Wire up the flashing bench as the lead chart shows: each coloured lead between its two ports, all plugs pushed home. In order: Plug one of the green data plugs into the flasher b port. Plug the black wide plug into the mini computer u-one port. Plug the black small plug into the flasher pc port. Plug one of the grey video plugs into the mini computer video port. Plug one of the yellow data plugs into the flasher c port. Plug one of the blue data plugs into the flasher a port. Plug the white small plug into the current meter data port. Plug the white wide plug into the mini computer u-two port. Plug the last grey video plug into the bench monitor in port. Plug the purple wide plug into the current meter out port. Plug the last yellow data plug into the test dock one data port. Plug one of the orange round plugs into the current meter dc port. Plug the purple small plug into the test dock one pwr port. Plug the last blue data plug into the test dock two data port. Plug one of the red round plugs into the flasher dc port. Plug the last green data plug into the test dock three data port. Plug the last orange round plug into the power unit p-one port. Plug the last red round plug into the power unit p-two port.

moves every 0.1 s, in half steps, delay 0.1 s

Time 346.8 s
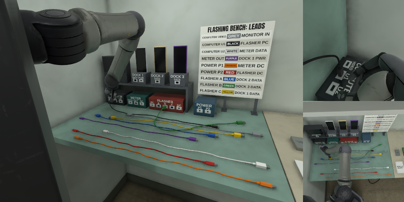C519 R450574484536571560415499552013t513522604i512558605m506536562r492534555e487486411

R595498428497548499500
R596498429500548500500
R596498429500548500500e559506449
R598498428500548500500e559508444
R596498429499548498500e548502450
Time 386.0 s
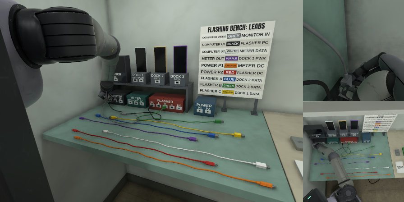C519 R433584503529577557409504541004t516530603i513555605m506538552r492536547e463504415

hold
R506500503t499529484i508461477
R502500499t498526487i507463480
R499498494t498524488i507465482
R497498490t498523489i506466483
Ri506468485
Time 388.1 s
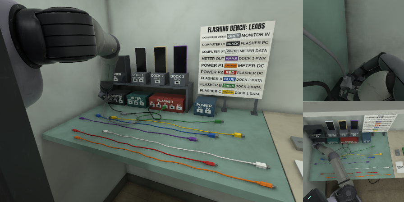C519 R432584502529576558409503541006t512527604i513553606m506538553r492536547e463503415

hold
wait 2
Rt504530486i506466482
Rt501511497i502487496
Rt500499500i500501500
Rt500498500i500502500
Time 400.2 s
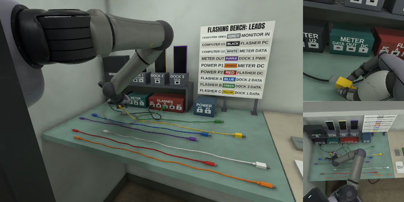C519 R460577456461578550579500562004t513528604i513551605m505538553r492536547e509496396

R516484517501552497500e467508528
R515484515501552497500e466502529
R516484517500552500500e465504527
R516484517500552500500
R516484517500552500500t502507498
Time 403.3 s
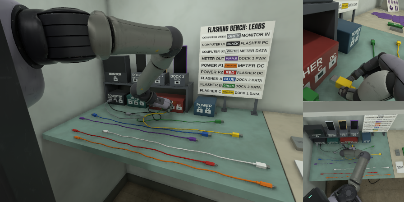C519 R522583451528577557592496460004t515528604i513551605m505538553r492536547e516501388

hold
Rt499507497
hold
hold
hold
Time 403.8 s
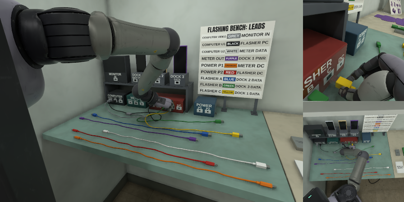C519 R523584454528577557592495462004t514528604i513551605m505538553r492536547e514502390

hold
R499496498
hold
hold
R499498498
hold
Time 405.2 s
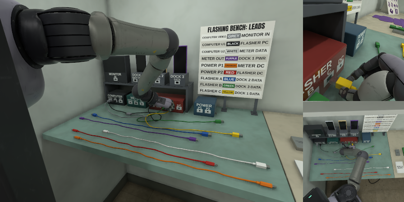C519 R524584454531576557591493459004t514527603i513551605m505538553r492536547e514502391

R502498508
R503498505
R501498506
R501498506
Rt501508498i501490496
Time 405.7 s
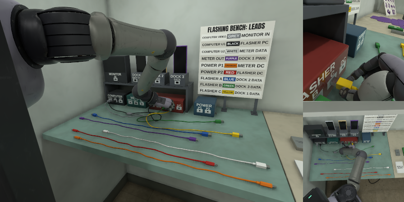C519 R525584456533575556590493457004t513528603i513551605m505538553r492536547e512503393

R500498504t502510498i502488496
Rt502512497i502486495
Rt503515495i503485494
Rt503517494i503483493
Rt503519493i503481492
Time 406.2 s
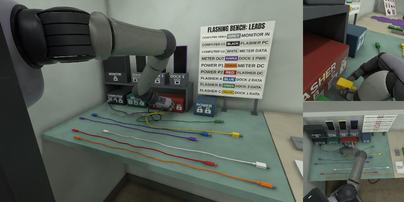C519 R525584456533576556590493457003t513528604i513550605m505538553r492536547e512503393

R500498504t505528486i506472484
R500500509t506536478i506464475
R500498513t506537478i501464474
R501500515i506463474
R501500515t509536478
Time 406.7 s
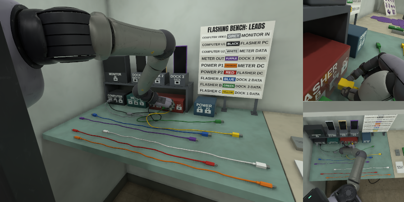C519 R525584457534575556590493457002t511530603i514550605m505538553r492536547e511503393

R500500518500500500500
R500500518
R500500518
R502500517
R502502517
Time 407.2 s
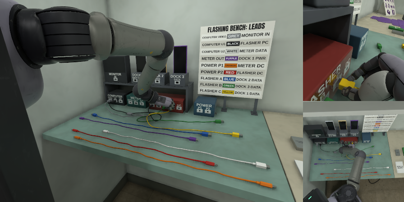C519 R525583458534576556590492456001t510530603i513551605m505538553r492536547e510503394

hold
Rt512535478
hold
hold
R499502516
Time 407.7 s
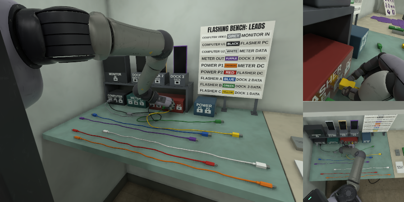C519 R525583458534576556590492456001t510531603i513551605m505538553r492536547e510503395

R500502518
R501502520
R501502520
hold
R498500514
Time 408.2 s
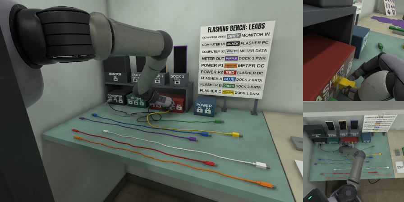C519 R525584459534576556590492456001t512531603i513551605m505538553r492536547e509504395

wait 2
R497500508t510530483i508466479
R496500502t510527486i507468482
R496498497t510525488i506470485
R495498494t509524489i506472486
R495498494t509523490i506473487
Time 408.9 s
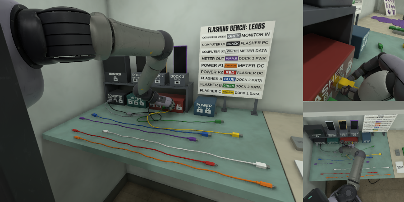C519 R525584459534576556590492456002t513530603i513551605m505538553r492536547e510503395

Rt508523490i505475488
Rt507523490
Rt506522490
hold
Ri505476488
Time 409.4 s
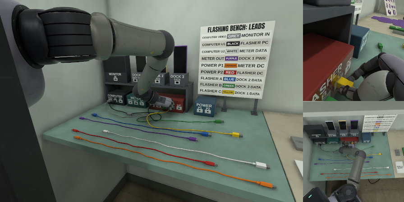C519 R525584459534575556590492457002t515529604i513550605m505538553r492536547e510503394

Rt503511496i502487495
Rt500500501i500499500
Rt500498500i500501500
Rt500498500i500503500
Rt500497499i500503499
Rt500495500i500504500m500500502r500499502
Rt499495500i500504500m500498504r500499504
Ri500502500m500498506r500499504
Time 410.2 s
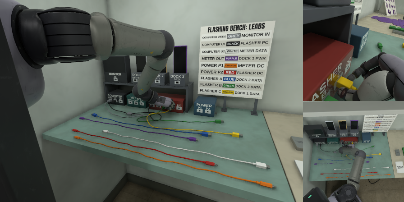C519 R525584458533576556590493457009t515525604i513555605m505538553r492536547e510503394

Rt498498500m500499506r500499505
Rm500500505r500499504
Rm500501503r500499504
Rm500500502
Rt499500501m500501501
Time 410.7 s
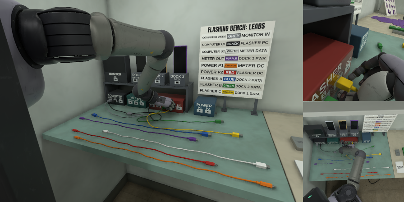C519 R525584458533576556590493457012t513522604i513557605m505536561r492534554e510503394

Rm500501501
R496494497
R489476488m500500501
R477456478500496500500
R448446471500484500500
R418446473501470502500e527478470
R391462482501460502500e518484479
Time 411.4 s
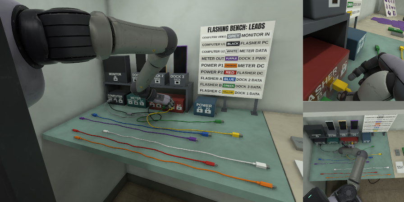C519 R522579456532576557591493459013t512522605i513557605m505536562r492534555e513500391

R379478493499454503500t500498499i499501500
R376492500499450503500
R376496504499448503500
R376498504499448503500t500499500i500501500
R373498503499448503500
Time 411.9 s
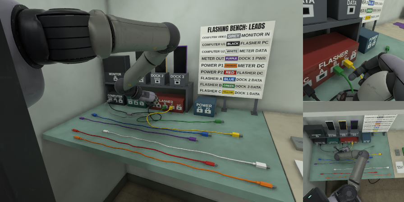C519 R499574454512576564599494488015t512520604i512558605m505536563r492534555e514498391

R373500503499448503500
R374500505497448504500
R374500505497448504500e471502526
R377498506497448504500
R374500505499448503500
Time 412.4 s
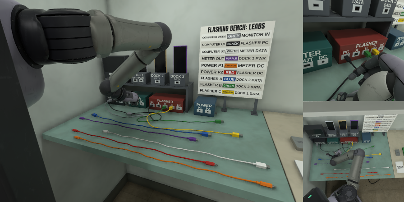C519 R473574455487577563597496524015t512520604i513559605m505536563r492534555e508497397

R375498507499448503500
R374500505498448501500
R375498507496448502500
R378500508496448502500
R384504507496452502500
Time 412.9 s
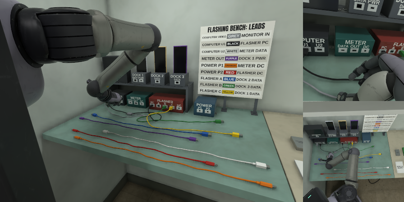C519 R447574456465577553582498557015t512520604i513559605m505536563r492534555e500497403

R405514504498460501500
R429524503498470501500
R458522502
Re493512504
R492504497500496500500
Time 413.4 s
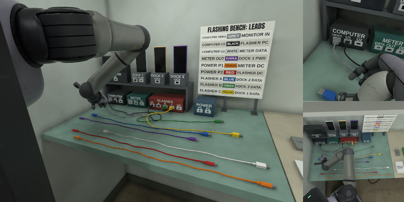C519 R429577457453578541565500576015t512520604i513559605m505536563r492534555e491498408

hold
R499498498
hold
R495506503500498500500t501502500i501499500
R488518511500494500500t501508499i501493499m500500498r500500499
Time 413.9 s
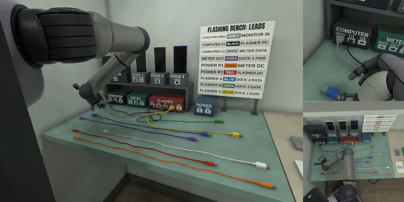C519 R428578457452578540563500577015t512520604i513559605m505536563r492534555e491499408

R481536515500490500500t500503500i500498500m499500500r499500500
R478550518500488500500t501510498i501491498m500500498r500500499
R482554514t500497501i499503501m500500501r500500501
R489548508
R495534503
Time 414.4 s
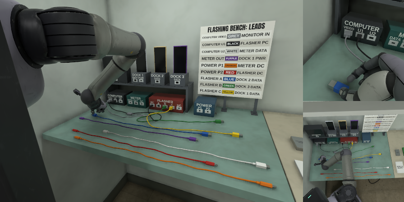C519 R425586460449578537559500581007t513526604i513554605m505536561r492534555e487503410

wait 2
Rt499499500
hold
Rt499498500
Rt499504500i500496500
Rt499505500i500495500
hold
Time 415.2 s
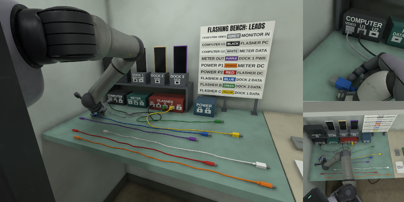C519 R424589460449578537559500581012t514522605i513557605m505536562r492534556e485505410

Rt499506500i500493500
Rt499505500i500493500
Rt499506500i501493500
Rt500504499i501493498
Rt500512496i502486495m500500498r500500498
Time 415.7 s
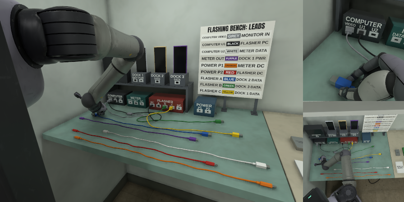C519 R425589460449578537559499581004t513528605i513553607m505536562r492534556e485505410

R496504497t501519492i503479491m500500497
Rt501522490i504477490r500500497
Rt501523490i504477490m500500497
R496498497m500500497r500500498
R496492497t502522491r500500498
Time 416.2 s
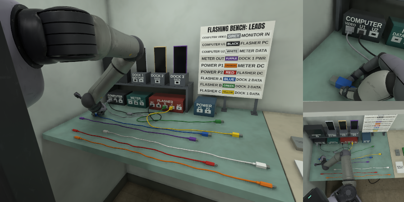C519 R424589460449578537559499581002t513529604i513550606m505537559r492534553e485505410

R497484499
R499476498t502519493i503480492m500500497r500500498
R499472498t501513496i502486495r500500498
R499472498t501511497i502488496r500500498
R497474499i502488496m500500498r500501498
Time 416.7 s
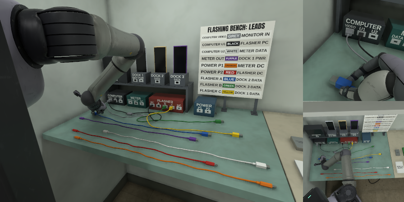C519 R424586460449578537559500581002t513529605i513551606m506537555r492534550e486503410

R497478499m500501498r500501498
hold
R499492498
Rr500501499
hold
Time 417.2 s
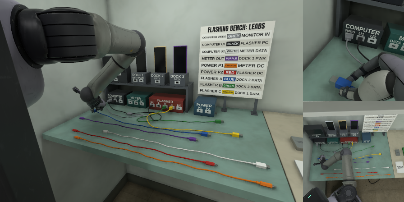C519 R424583460449578537559500581004t513528605i513551606m506538553r492535548e487501410

hold
R504496503500508500500
R510492506500518500500
R515486510502532499500
R518484513502540499500e487508505
R520482517502546499500
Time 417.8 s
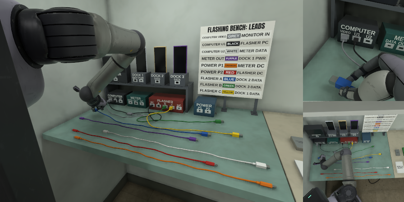C519 R426582461452578541565500576004t513528605i513551606m506538553r492536547e486501410

R523482517500548500500
R524480519500550500500
R524480519500550500500
R523480517500550500500
R524480519500550500500
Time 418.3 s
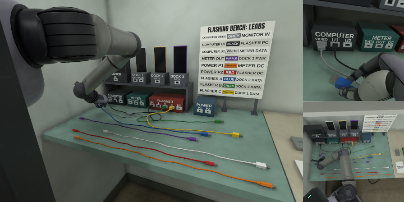C519 R431578465468578554586500551004t513528605i513551606m506538553r492536547e482502411

R522480520500550500500
R522480520502550499500
R522480520502550499500
R524480519502552499500
R524480519500552500500
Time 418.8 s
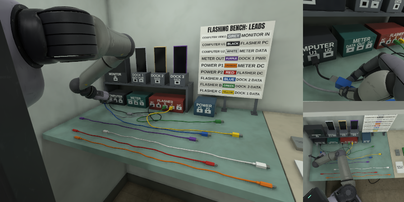C519 R437575470488578562598500519004t513528605i513551606m506538553r492536547e476503413

R527482517500550500500
R540484511500550500500
R559488501500548500500
R587494481500538500500e543506491
R609502463500528500500
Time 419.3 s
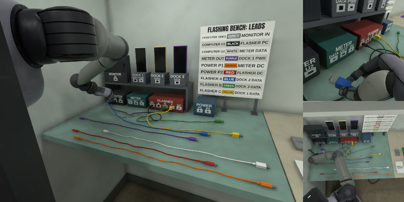C519 R444572473510578562599500484004t513528605i513551606m506538553r492536547e471505414

R624506449499520498500
R630506441500516500500
R629504440500516500500
R629504440500514500500
R629508440499514498500
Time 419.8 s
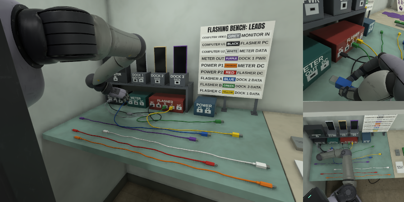C519 R469573465520578560595500468004t513528605i513551606m506538553r492536547e489504409

R628514442499514498500
R623526449500514500500
R614534463500512500500e563510447
R591536488500510500500
R566534510
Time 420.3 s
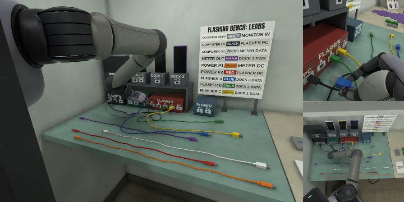C519 R494576455525578558591500460004t513528605i513551606m506538553r492536547e506502398

R537522519
hold
hold
hold
hold
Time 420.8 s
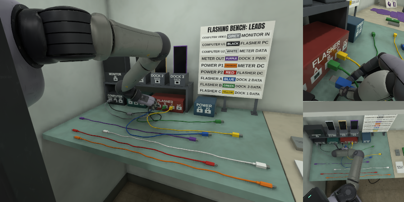C519 R503581457527578557590500457004t513528605i513551606m506538553r492536547e508504396

R498500501
R504508512501500497500
R509516522502502495500
R513516529
R513510529
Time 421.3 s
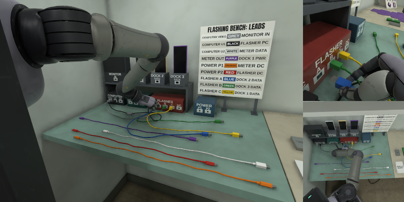C519 R504583459529577557590498457004t513528605i513551606m506538553r492536547e507505397

R510502519
hold
hold
hold
R499498503500502500500t502513496i502489497
R499498507501504502500
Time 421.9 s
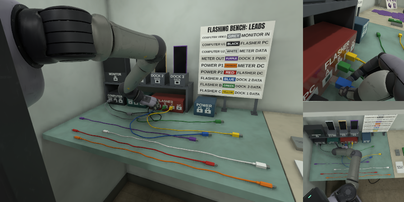C519 R506584462529577557590498456004t513528605i513551606m506538553r492536547e504506399

R501498511
R503498510
R504498507
R503498505
R503498505
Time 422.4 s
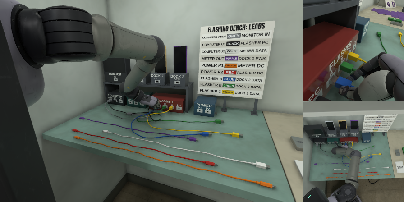C519 R507584464530577557589499455003t514529605i513551606m506538553r492536547e503507400

R502498508i502486495
Rt502514495i502484494
Rt503517494i503482493
Rt504519493i504481493
Rt504521491i504479491
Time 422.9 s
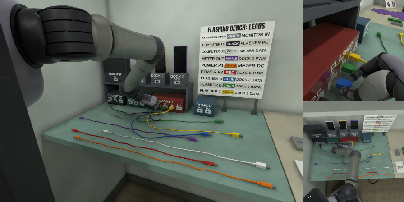C519 R507584464530577556589499455003t513529605i513551606m506538553r492536547e503507400

Rt504523490i503477489
Ri500476489
R497498504500502500500t506532483i506468482
R498498505500508500500t507537478i508464477
R498498510500512500500t508541473i510461472
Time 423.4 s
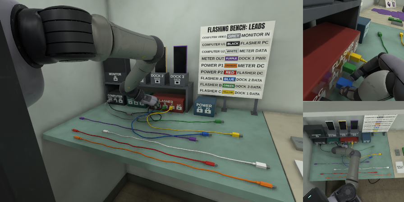C519 R507584465530577556589499454002t513529604i513550606m506538553r492536547e503507400

R498500513500514500500
R498500514i510460472
R500500513t508538474
R503498514
R504498516t509536476i511457470
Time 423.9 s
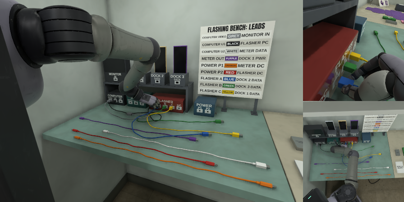C519 R507584466534577554586499448000t512533603i513553606m506538553r492536547e500508402

R504500516
R503500514502500499500t510534478i511455469
hold
hold
hold
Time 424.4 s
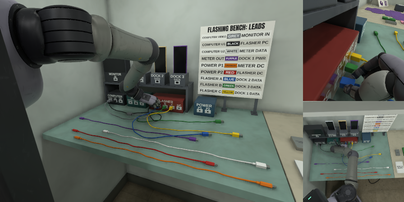C519 R507583467534577554585498448000t510535602i512555606m506538553r492536547e499508403

R500500513500502500500t512532479i512454469
R499502516500506500500
R500502518
R501502520502506499500
hold
R503500519t508533477i510455470
